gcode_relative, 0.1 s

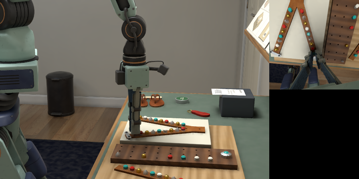R 363 -209 65, 0 0 -100, 3 -100 0, 11. Base. Camera 119 -1340 498, 20 94 -27, 98 -21 0

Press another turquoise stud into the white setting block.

G91 G1 X-0.1 Y-0.3 Z-3.6 A0.0 B0.0 C0.0 S0.0
